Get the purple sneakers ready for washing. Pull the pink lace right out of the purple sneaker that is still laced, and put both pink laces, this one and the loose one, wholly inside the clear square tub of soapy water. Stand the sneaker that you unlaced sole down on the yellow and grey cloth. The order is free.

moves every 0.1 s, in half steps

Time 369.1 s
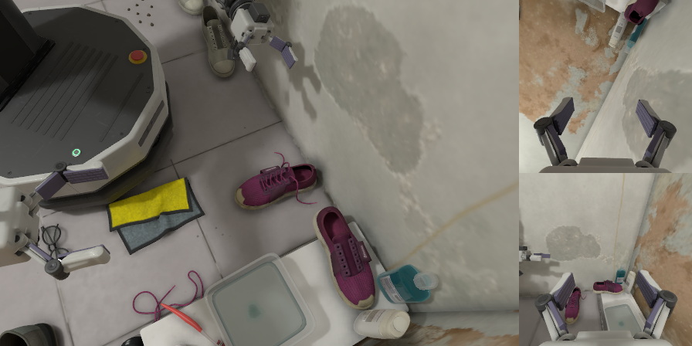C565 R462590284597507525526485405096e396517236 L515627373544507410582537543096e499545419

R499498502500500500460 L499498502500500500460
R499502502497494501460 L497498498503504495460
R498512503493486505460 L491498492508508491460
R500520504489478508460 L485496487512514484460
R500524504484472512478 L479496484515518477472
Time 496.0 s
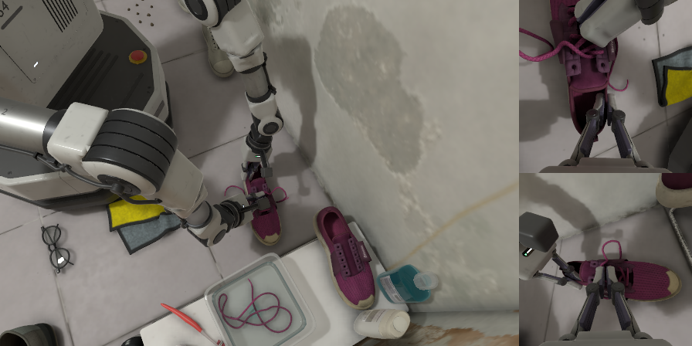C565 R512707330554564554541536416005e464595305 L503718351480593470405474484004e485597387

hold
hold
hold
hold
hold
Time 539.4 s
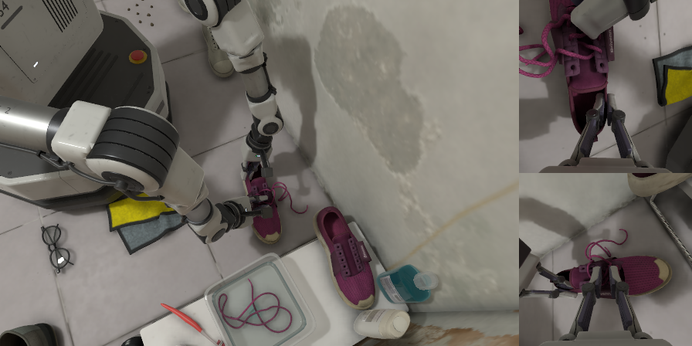C565 R514710327557568546522542412013e464596306 L503718351479593471405473483004e485597387

R501494498
R500498500499500502500
hold
hold
R500506504
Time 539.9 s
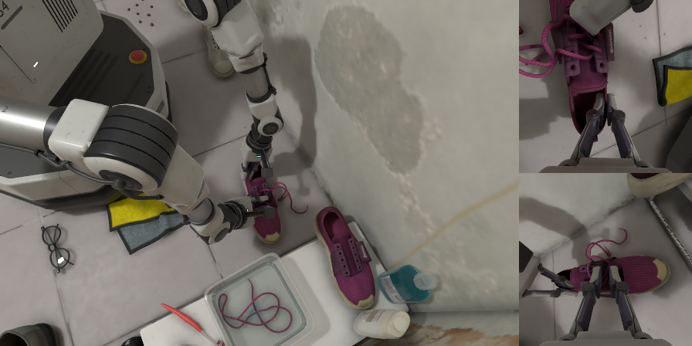C565 R514709326556569546521541412013e464595306 L503718351479593471405473483004e485597387

R501512507
R501516507
R502514505
R498510503
hold
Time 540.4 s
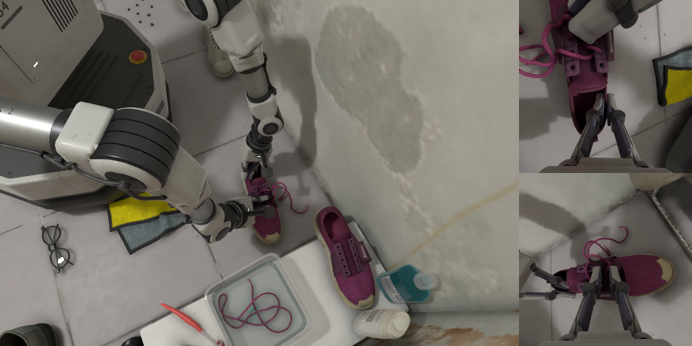C565 R514712328556569546521541412013e464598307 L503718351479593471405473483004e485597387

hold
hold
R499502502500500500493
R498502503500500500493
R498502503500500500495
R497500501
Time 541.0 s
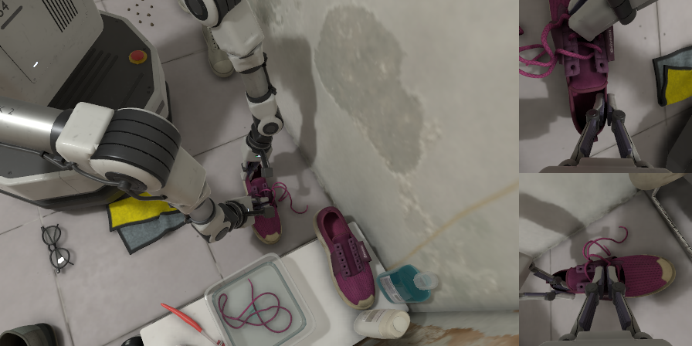C565 R514713328556569546521541411005e464598307 L503718351479593471405473483004e485597387

hold
hold
R499500502500500500490
hold
hold
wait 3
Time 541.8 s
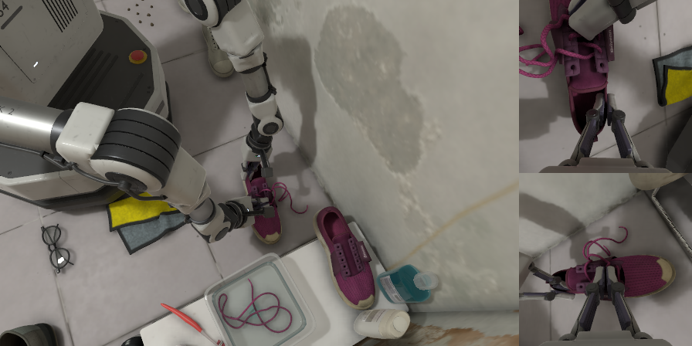C565 R514713328557569546521541411003e464599307 L503718351479593471405473483004e485597387

R506486497
R515476494
R515478494
hold
hold
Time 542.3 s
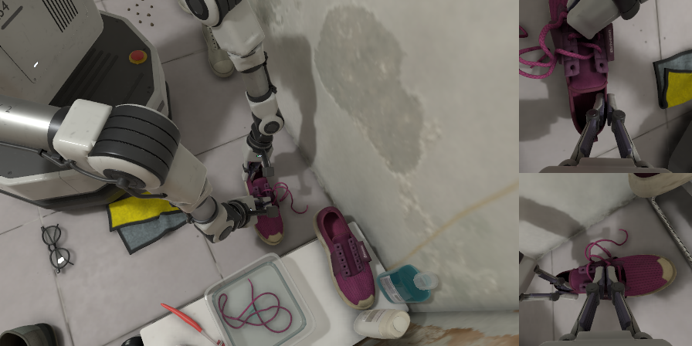C565 R516710327556569546521541412003e464596307 L504718351481593468405474482004e485597387

hold
hold
R497502498
R490512501
R489512503
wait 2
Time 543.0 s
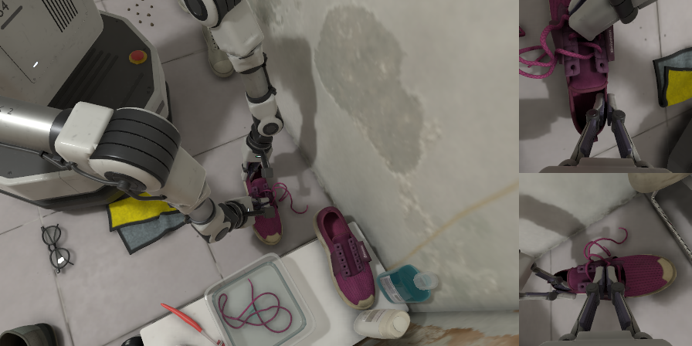C565 R514712327557569545521541411003e464598307 L503718351480593470405474483003e484597387

hold
hold
R496502503501500503510
hold
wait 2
R497498501500500496500
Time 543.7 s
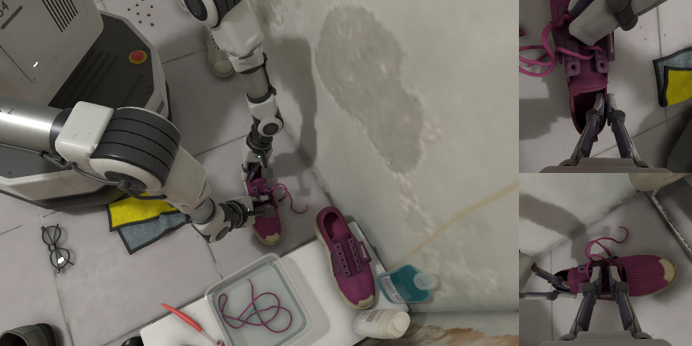C565 R514712328556569546521542412013e464598307 L503718351480593470405474483003e484597387

R497496498502504492500
R493494496502506488500
R494492494502506488500
R496492495502504492500
R498496499502502497500
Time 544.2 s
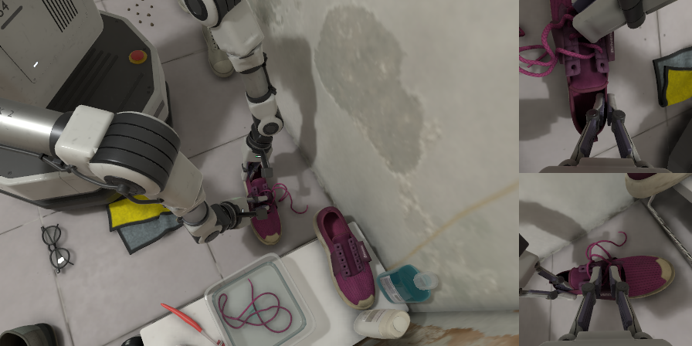C565 R513711327564563545521541412013e464599306 L503718351480593470405474483003e484597387

hold
hold
hold
R498504503
R497508505
R498508503
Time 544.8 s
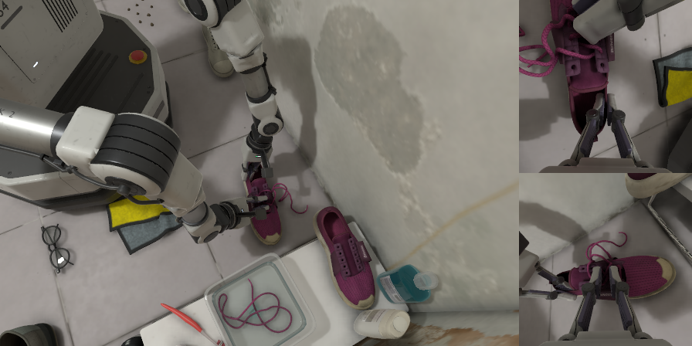C565 R513711327564562545521542412013e464600306 L503718351480593470405474483003e484597387

R496506503
hold
hold
R496504503499500502493
R496504503499500502493
